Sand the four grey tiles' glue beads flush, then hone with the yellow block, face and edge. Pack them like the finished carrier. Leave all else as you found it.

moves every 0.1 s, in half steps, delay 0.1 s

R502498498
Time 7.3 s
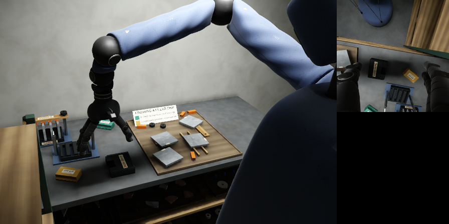C527 R451645468500600500414500450152t500408677i515590678m485590678e548526508

R509504519500494500500
R522512549500486500500
R535522580500478500500
R542528601500472500500e552504547
R546530610500468500500e556502546
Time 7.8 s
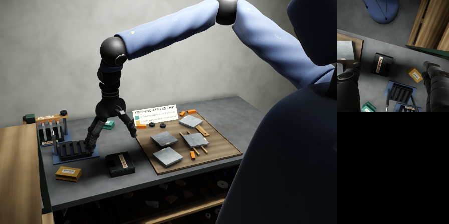C527 R458650484501600500422500437152t500408677i515590678m485590678e556527516

R548528612500468502500e555504544
R548530610502468502500
R546530610502468500500
R546530610502468500500
R546530612500468500500e543508532
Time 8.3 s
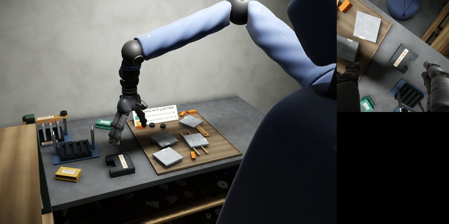C527 R470659515500600500446500416152t500408677i515590678m485590678e571528527

R546530612502468500500e539508526
R546530610502468500500e534512525
R545532608502470500500e532514523
R546530610502470502500e530520524
R540528601502470502500e534540533
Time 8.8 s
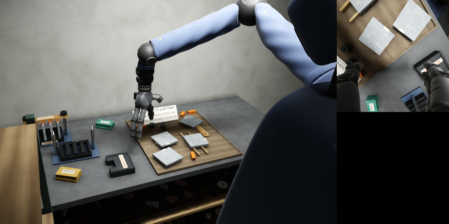C527 R484669549500600499476499403152t500408677i515590678m485590678e582531534

R536522586502474500500e530548534
R525514555502484500500e518538524
R509504519
hold
R497494494
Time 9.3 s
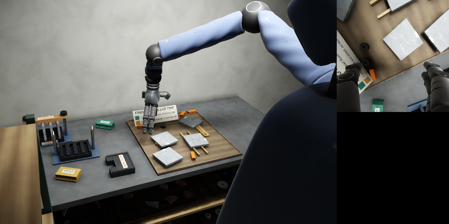C527 R488671559500600500486500401152t500408677i515590678m485590678e587537539

hold
hold
hold
R499496496
hold
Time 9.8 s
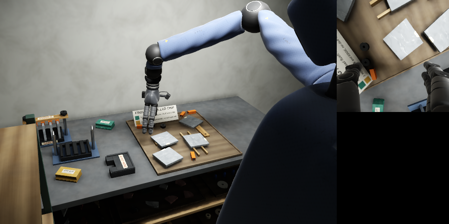C527 R488671559500600500486500401152t500408677i515590678m485590678e587537539

hold
hold
R499496496
R499490496e494500501
R499476496e494488501
R497462496e496474501
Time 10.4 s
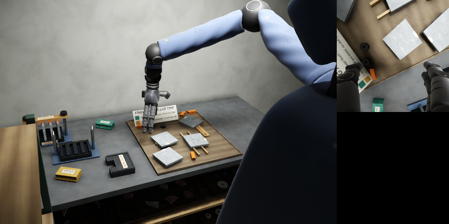C527 R488668559500600500486500401152t500408677i515590678m485590678e587535539

R499452496e496466501
R500448498e496462501
R500450498e496462501
R500456498e494464501
R500454498e494464501
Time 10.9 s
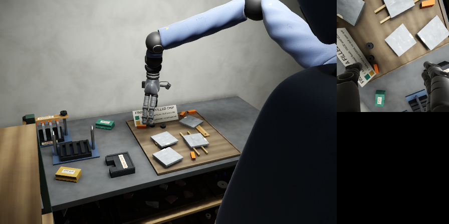C527 R488655559500600500486500401152t500408677i515590678m485590678e587523539

R499454496e494464501
R499454496e496464501
R499456496e494466501
R500456498e494466501
R500458498e494466501
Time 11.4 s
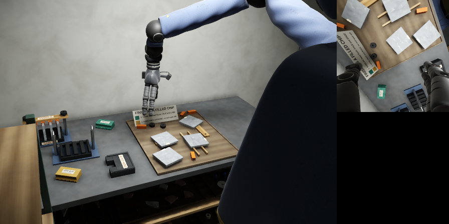C527 R488643559500600500486500401152t500408677i515590678m485590678e587511539

R499458496e494466501
R499460496e494468501
R499470496e492474503
R499482496
hold
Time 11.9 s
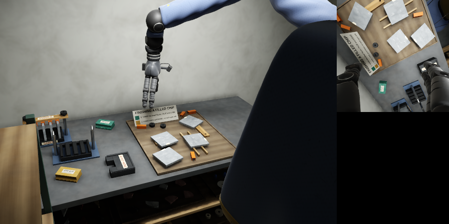C527 R488636559500600500486500401152t500408677i515590678m485590678e587502539

hold
hold
hold
hold
B500500504
B500500515
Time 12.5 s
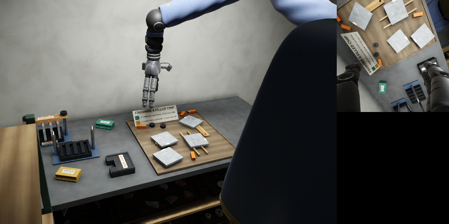C527 R488636559500600500486500401152t500408677i515590678m485590678e586502539

R497498496 B500500529
B500500542
B500500553
B500500562
B500500569
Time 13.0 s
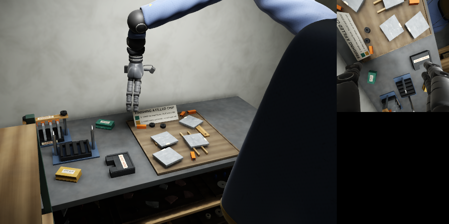C527 R461636541500600500500500400152t500408677i515590678m485590678e558502535

B500500572
B500500572
B500500570
B500500564
B500500555
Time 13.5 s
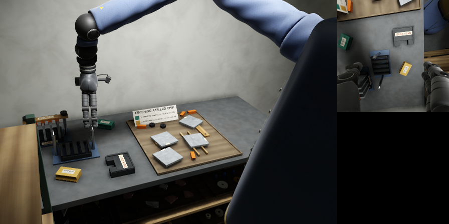C527 R419636496500600500529500404152t500408677i515590678m485590678e518502520

B500500544
B500500530
B500500516
hold
hold
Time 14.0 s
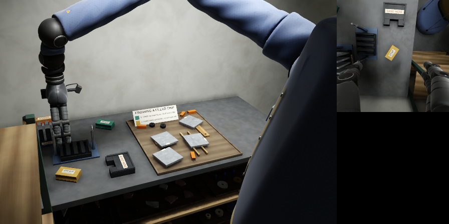C527 R408636478500600500538500408152t500408677i515590678m485590678e504502511

hold
hold
R500502500t500501500i500499500m500499500
R498520525t500509500i500491500m500491500
R495540556t500512500i500488500m500488500e498552527
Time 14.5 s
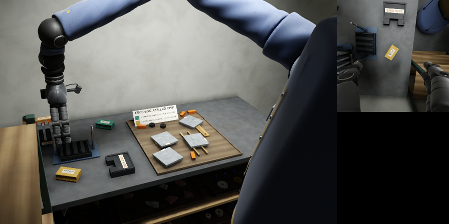C527 R408638480500600500538500408152t500411677i515588679m485588679e504504512

R493562584t500511500i500489500m500489500e500578540
R491578601t500503501i500499500m500499500e501594542
R491584609502502500500t500510503i500492502m500492502e500598536
R490582605t500500499i500498499m500498499
R490582603502502502500t500500498e497592521
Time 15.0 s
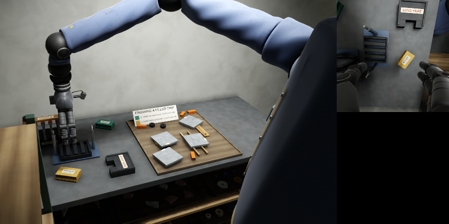C527 R406657504501600499537499407130t500424679i515576679m485576679e504525522

R490580593t500497498i500502499m500502499e499594518
R495572561t500513502i500491502m500491502
R498556527t500501500i500501500m500501500
R501536504i500501499m500501499
R500516498
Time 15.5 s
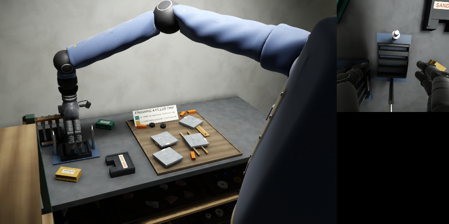C527 R404677522501600500537499407125t500426678i515574679m485574679e503541524

hold
Ri500501500m500501500
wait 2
R501498496
hold
R501496494
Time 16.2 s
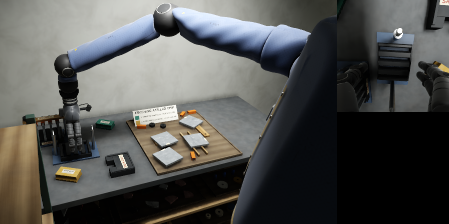C527 R404678522500600500537500407130t500423677i515576678m485576678e503542524

R501496494
R501496494
hold
hold
R501516496
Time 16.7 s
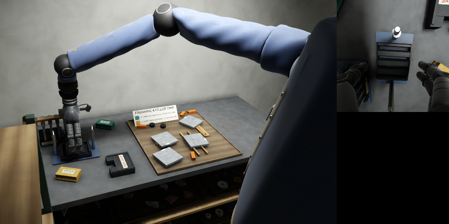C527 R404678521500600500537500407130t500423677i515576678m485576678e503542524

R501534494
R501540494
R500532498
R502530498
R504528497
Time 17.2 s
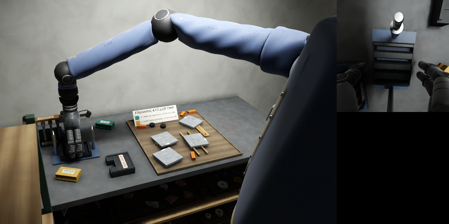C527 R403687521500600500537500407130t500423677i515576678m485576678e502549523

R502514498
R502502498
hold
R502498498500502500500
hold
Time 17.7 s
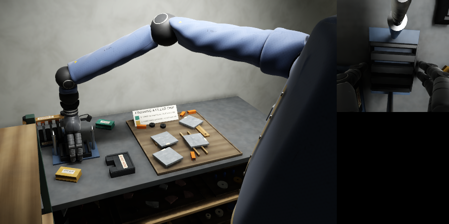C527 R404690521500600500536500407130t500423677i515576678m485576678e501551523

R502496498t500505500i500496500m500496500
R502496498i500495500m500495500
Ri500495500m500495500
Rt500502500i500495500m500495500
Rt500502500i500495500m500495500
Ri500495500m500495500
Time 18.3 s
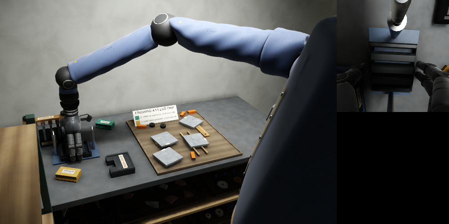C527 R404690521500600500536500407119t500428677i515570678m485570678e501551523

Rt500503500i500494500m500494500
Rt500503500i500494500m500494500
Rt500499500i500499500m500499500
Rt500512501i500491501m500490501
Rt500525501i500481501m500481501
Rt500536499i500473500m500473500
hold
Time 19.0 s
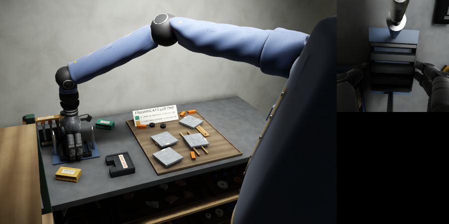C527 R404690521500600500536500407109t500432677i515564678m485564678e501551523

Rt500536498i500471499m500471499
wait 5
R502496500
hold
hold
R502480500
R502466498
R500452498
R499440496500496502500
R499434496500482502500
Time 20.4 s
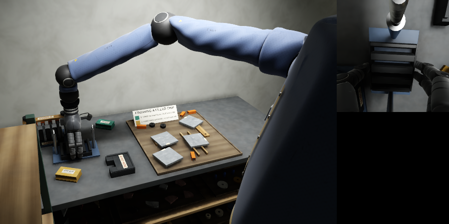C527 R404686521500600500536500407109t500432677i515563678m485564678e503547525

R501452496500466500500e495488493
R500480498502460500500e490506489
R500506500502462500500e488522488
R500514500500476500500e491534493
R502514498
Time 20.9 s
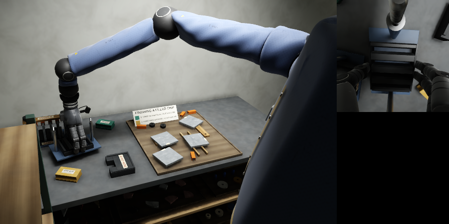C527 R403684521500600500564500423109t500432677i515563678m485564678e503547524

R504516497
R502512498
R502502498
hold
hold
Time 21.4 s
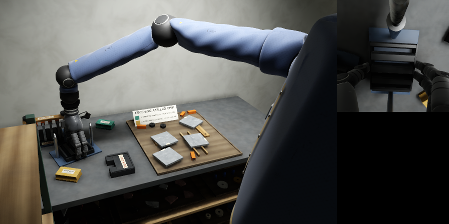C527 R404690522500600500564500423109t500432677i515563678m485564678e503552524

R502500498t500527500i500479500m500478500
Rt500509500i500493500m500493500
Rt500499500i500501500m500501500
Rt500498500i500502500m500502500
Rt500497500i500503500m500503500
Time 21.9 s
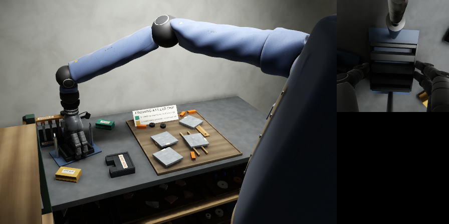C527 R404690522500600500563500423113t500430677i515565678m485565678e502552523

Rt500497500i500504500m500504500
Rt500489500i500512500m500512500
Rt500492500
Rt500495500m500507500
Rt500501500
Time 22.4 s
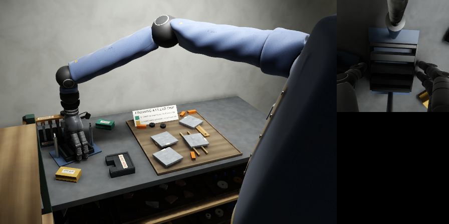C527 R404690522500600500563500423134t500420677i515577678m485577678e502552524

Rt500501500
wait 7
R501492496
R501472496
R502450498
R502442498
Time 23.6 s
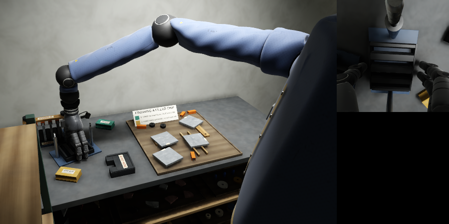C527 R404685522500600500563500423134t500421677i515577678m485577678e503549525

R502450498
R500466498
R502484498
R502492498
hold
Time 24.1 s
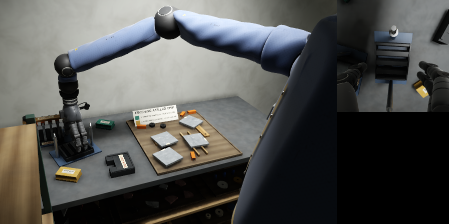C527 R404678521500600500563500423134t500421677i515577678m485577678e504544526

hold
hold
R524484486500474500500t500499500i500501500m500501500
R551470474502448500500
R576454466502426500500m500501500
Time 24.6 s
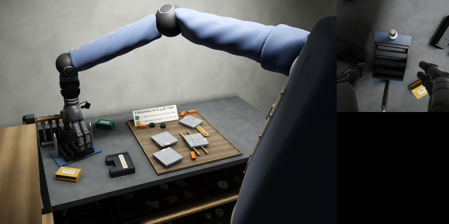C527 R409675519500600501577500436135t500420677i515578678m485578678e508539529

R591448459500410500500e548420533
R598446454500400498500
R600450452500398498500
R598458454500400498500
R602470454499400496500e543434514
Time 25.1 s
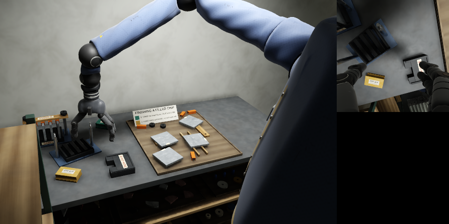C527 R435662508499600501598501521136t500419677i515578678m485578678e523516538

R604482453499402496500e544458520
R600490454500404498500e553500538
R591496459500404498500e551518543
R578498466500404498500
R550508480500406498500
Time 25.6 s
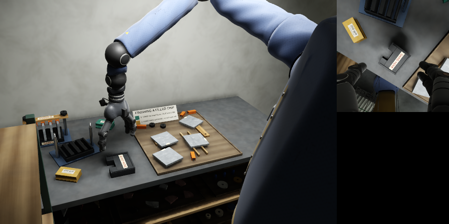C527 R460660498499600501542500591136t500419677i515578678m485578678e536510545

R519520493500406498500
R493546505500406498500e469512483
R478570514502410498500e454524477
R481572511502436500500e464548491
R491560505500474500500e490570516
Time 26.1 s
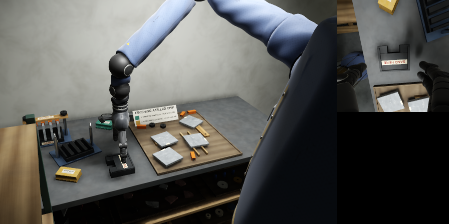C527 R459674499500600501464500593136t500419677i515578678m485578678e529514541

R500538502e506564523
R504520501e509546519
R499504496e508530513
R499500494e508526511
Re508522511
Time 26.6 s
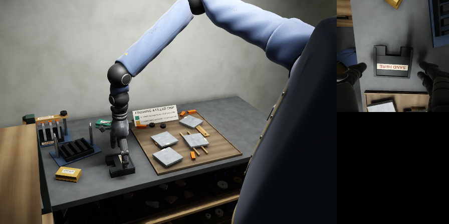C527 R459680500500600500463500593136t500419677i515578678m485578678e530525546

hold
hold
hold
R502514498
R502532498
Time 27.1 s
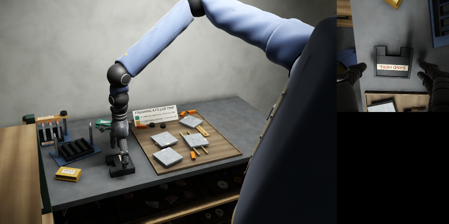C527 R459681500500600500463500593136t500419677i515578678m485578678e530527546

R502538498
R500534498
R500530498
R501526496
R503516495
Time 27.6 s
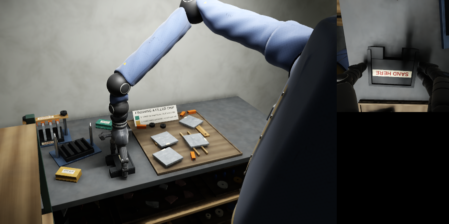C527 R459691500500600500463500593136t500419677i515578678m485578678e528534546

hold
hold
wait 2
Rt500506500i500496500m500496500
hold
Ri500496500m500496500
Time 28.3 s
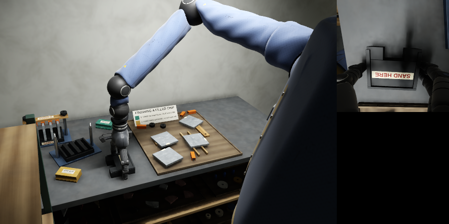C527 R459692500500600500463500593129t500424677i515576678m485575678e528535546

Rt500502500i500496500m500496500
Rt500501500i500495500m500496500
Rt500502500m500495500
Rt500503500i500495500m500495500
Rt500503500i500495500m500495500
Rt500503500i500495500m500501500
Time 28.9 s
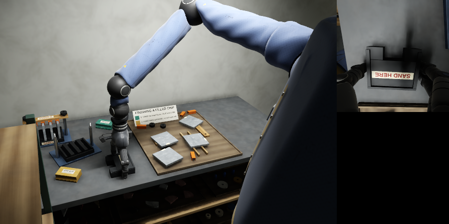C527 R459692500500600500463500593119t500428677i515569678m485570678e528535546

Rt500501500i500501500m500501500
Rt500510501i500491501m500490501
Rt500524501i500480501m500479501
Rt500534499i500471500m500471500
hold
Rt500535498i500471499m500471499
Rm500471500
hold
Ri500471500
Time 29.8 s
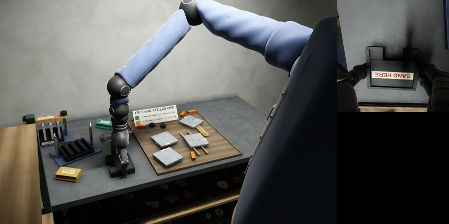C527 R459692500500600500463500593113t500432677i515567678m485567678e528535546

hold
R497498496500516500500
R493498495500542500500
R491498491500564500500
R489498492500574500500e514554514
R489498492500578500500e517562516
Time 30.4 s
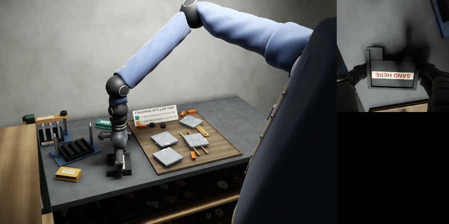C527 R458692499500600500498500600113t500432677i515567678m485568678e530540548

R489498492500578500500
R488498490500580500500
R486498490500580502500
R486498490500580502500
R487498492500580500500
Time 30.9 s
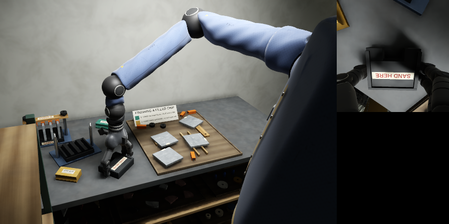C527 R455692498500600500557500582113t500432677i515567678m485568678e531549549

R487498492500580500500
R486498490500580500500e502524500
R484496490500580500500
R485498492500580502500
R487496492500580502500
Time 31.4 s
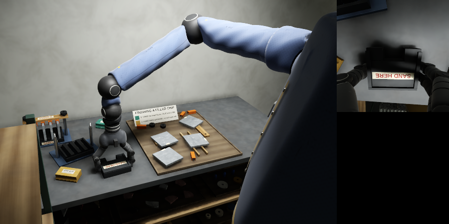C527 R452692497500600500595500531113t500432677i515568678m485569678e531555549

R485498492500580500500
R484498490500580500500
R484496490500580502500e493512497
R484498490500578502500e489506494
R484496490500580500500e497518496
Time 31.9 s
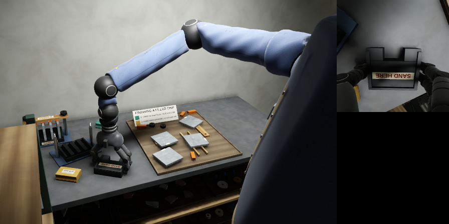C527 R449692496500600501595500468113t500432677i515568678m485569678e530559548

R482498491498582502500e497524496
R485498492500580502500e502528498
R485496494500580502500e502532498
R485498492500580500500e499528496
R487498494500564502500
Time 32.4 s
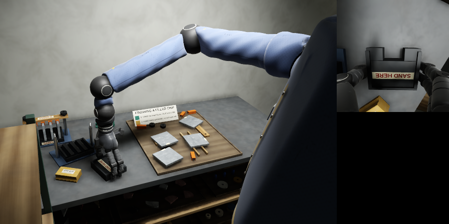C527 R445692494501600500552500415113t500432677i515567678m485569678e529565547

R491498495500536502500
hold
R497496496
hold
Rt500517501i500485501m500484501
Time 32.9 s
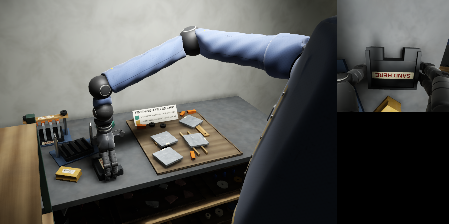C527 R444692494500600500544500410113t500432677i515568678m485569678e529566547

Rt500501500i500500501m500500501
Rt500499500i500502500m500502500
Rt500498500i500503500m500503500
Rt500497500i500503500m500503500
R501498496500502500500t500491500i500507500m500508500
Rt500488500i500510500m500510500
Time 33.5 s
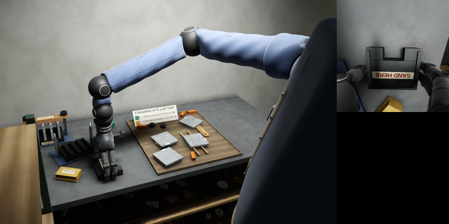C527 R444692494500600500543500409121t500428677i515572678m485573678e529566547

Rt500491500m500506500
hold
hold
hold
hold
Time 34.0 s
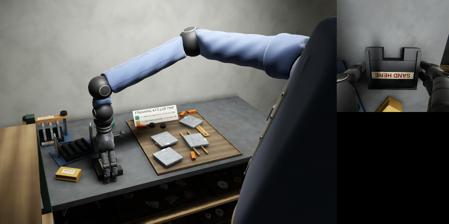C527 R444692494500600500542500409140t500418677i515581678m485580678e529566547

hold
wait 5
R500484498
R500460498
R502444498e503462506
R501440496e494442501
